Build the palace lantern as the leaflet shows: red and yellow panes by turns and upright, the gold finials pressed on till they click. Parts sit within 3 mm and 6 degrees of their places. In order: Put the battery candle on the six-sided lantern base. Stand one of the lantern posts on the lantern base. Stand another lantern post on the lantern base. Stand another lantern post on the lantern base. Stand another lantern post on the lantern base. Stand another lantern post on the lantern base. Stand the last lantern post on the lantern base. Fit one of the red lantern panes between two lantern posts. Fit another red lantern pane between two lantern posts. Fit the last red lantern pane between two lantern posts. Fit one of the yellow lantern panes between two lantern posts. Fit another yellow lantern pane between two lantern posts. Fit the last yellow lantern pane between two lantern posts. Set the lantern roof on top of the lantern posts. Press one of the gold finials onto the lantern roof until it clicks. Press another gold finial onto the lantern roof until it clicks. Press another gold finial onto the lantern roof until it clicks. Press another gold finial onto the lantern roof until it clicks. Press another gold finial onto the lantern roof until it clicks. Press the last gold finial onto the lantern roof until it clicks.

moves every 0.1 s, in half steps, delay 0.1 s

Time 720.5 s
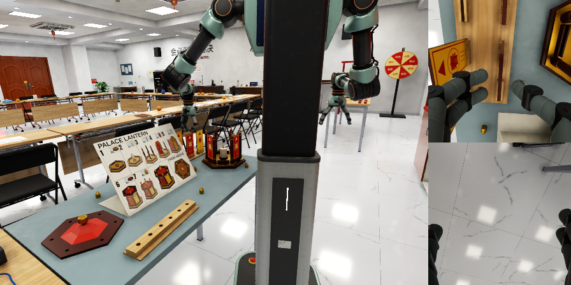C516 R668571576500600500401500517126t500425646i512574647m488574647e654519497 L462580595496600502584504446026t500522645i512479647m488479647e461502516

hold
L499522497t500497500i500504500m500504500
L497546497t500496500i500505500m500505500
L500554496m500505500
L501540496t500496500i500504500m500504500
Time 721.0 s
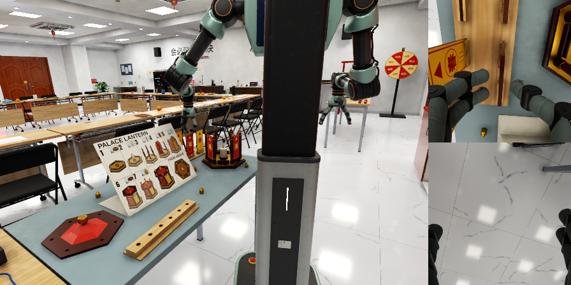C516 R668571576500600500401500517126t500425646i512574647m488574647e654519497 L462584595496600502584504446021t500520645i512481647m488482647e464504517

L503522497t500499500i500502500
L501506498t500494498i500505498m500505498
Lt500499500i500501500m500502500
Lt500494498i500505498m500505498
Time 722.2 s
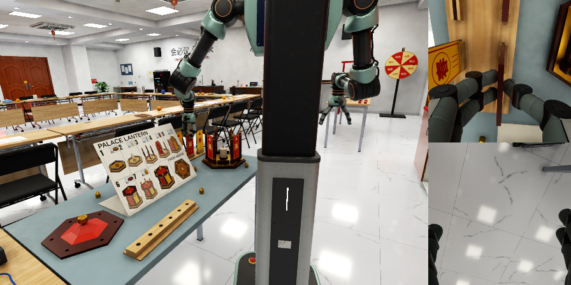C516 R668571576500600500401500517126t500425646i512574647m488574647e654519497 L462591595496600502584505446003t500511646i512491647m488492647e467507518

L501464498t500492497i500504498m500506497
L507458498500504500500t500487494i500507496m500510495
L514460501500508500500t500485493i500510495m500511495
L533466509500518500500m500511495
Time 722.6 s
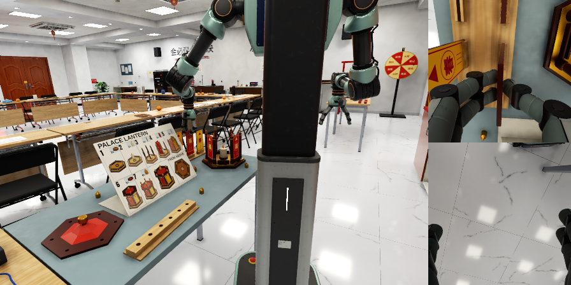C516 R668571576500600500401500517126t500425646i512574647m488574647e654519497 L462584595496600502583505444000t500510645i512492646m488493646e464505516

L550470515499530502500
L566474519502536501500
L571474521502538501500
L571478521502538501500
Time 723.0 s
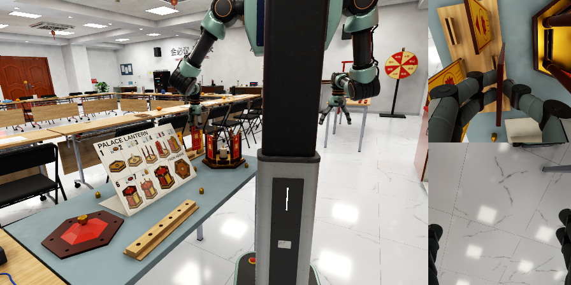C516 R668571576500600500401500517126t500425646i512574647m488574647e654519497 L471579598496600503572505431000t500510645i512492646m488493646e467507518

L570476523502538501500
L571478521504540500500
L572478519504540500500
L573480516504538500500
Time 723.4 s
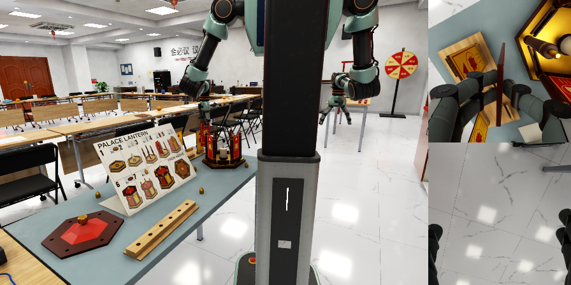C516 R668571576500600500401500517126t500425646i512574647m488574647e654519497 L487574604497600507547507412000t500510645i512492646m488493646e477512520

L574484514504538501500
L571494504502540501500
L569506495502540501500
L559522480502538501500
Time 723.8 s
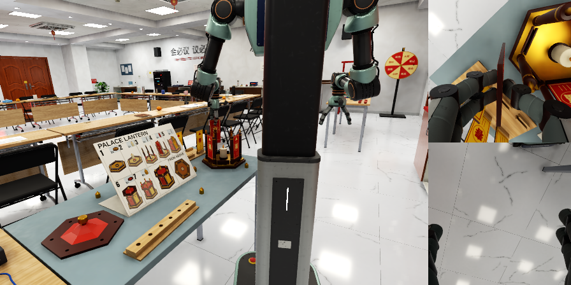C516 R668571576500600500401500517126t500425646i512574647m488574647e654519497 L502572606499600509521509403000t500510645i512492646m488493646e488517522

L552532471502536501500
L538532470502528501500
L525522475499520502500
L513512484
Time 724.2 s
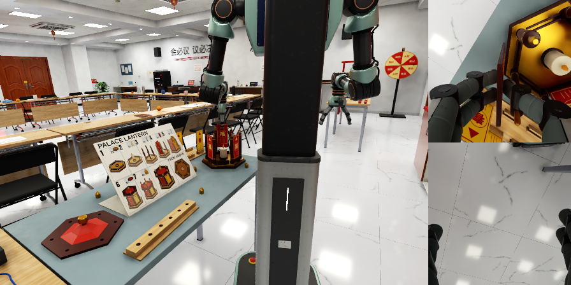C516 R668571576500600500401500517126t500425646i512574647m488574647e654519497 L512578601500599510499510401000t500510645i512492646m488493646e498521517

L505504493500504500500
hold
hold
hold
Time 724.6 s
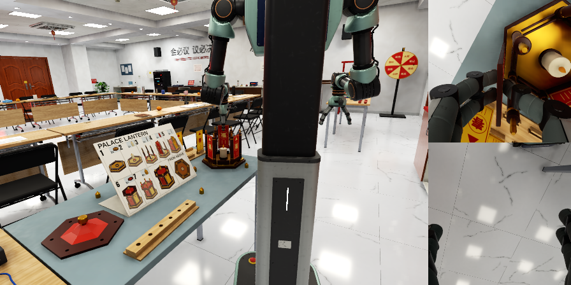C516 R668571576500600500401500517126t500425646i512574647m488574647e654519497 L513580600500599510495510401000t500510645i512492646m488493646e499521516

hold
L499498497
L497498497
hold
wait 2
